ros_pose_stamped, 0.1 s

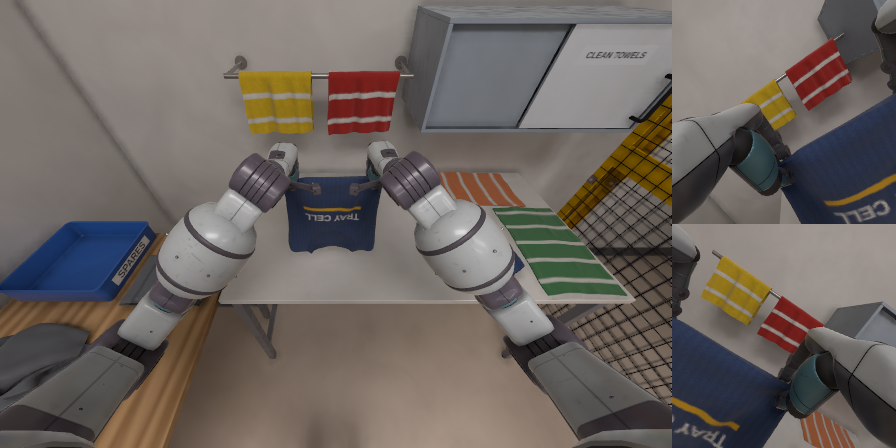R 688 -106 366, 49 2 -87, 87 3 49, 8, tips 21 34 154, 30 63 155, 3 63 156. L 683 123 365, 49 2 -87, -87 -4 -49, 7, tips 20 -34 153, 30 -60 154, 4 -62 156. Base. Head 0 46. Camera 117 0 763, 69 0 -72, 0 -100 0
right_pose: {position: {x: 0.6877, y: -0.1062, z: 0.3660}, orientation: {x: 0.673, y: 0.695, z: 0.185, w: 0.175}}
right_gripper: {position: 0.0082}
right_thumb: {thumb_x: 0.0211, thumb_y: 0.0344, thumb_z: 0.1536}
right_index: {index_x: 0.0301, index_y: 0.0631, index_z: 0.1551}
right_middle: {middle_x: 0.0033, middle_y: 0.0630, middle_z: 0.1558}
left_pose: {position: {x: 0.6829, y: 0.1227, z: 0.3648}, orientation: {x: -0.698, y: 0.670, z: -0.177, w: 0.182}}
left_gripper: {position: 0.0070}
left_thumb: {thumb_x: 0.0202, thumb_y: -0.0336, thumb_z: 0.1534}
left_index: {index_x: 0.0305, index_y: -0.0596, index_z: 0.1540}
left_middle: {middle_x: 0.0037, middle_y: -0.0625, middle_z: 0.1556}
base: {forward: 0.0000, left: 0.0000, turn_left: 0.000}
head: {pan: -0.002, tilt: 0.804}

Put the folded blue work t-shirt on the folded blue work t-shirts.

right_pose: {position: {x: 0.6833, y: -0.1062, z: 0.3873}, orientation: {x: 0.669, y: 0.692, z: 0.196, w: 0.187}}
right_gripper: {position: 0.0000}
right_thumb: {thumb_x: 0.0253, thumb_y: 0.0725, thumb_z: 0.1398}
right_index: {index_x: 0.0282, index_y: 0.0395, index_z: 0.1439}
right_middle: {middle_x: 0.0067, middle_y: 0.0505, middle_z: 0.1486}
left_pose: {position: {x: 0.6785, y: 0.1229, z: 0.3872}, orientation: {x: -0.694, y: 0.667, z: -0.186, w: 0.196}}
left_gripper: {position: 0.0000}
left_thumb: {thumb_x: 0.0247, thumb_y: -0.0705, thumb_z: 0.1407}
left_index: {index_x: 0.0279, index_y: -0.0386, index_z: 0.1441}
left_middle: {middle_x: 0.0068, middle_y: -0.0503, middle_z: 0.1489}
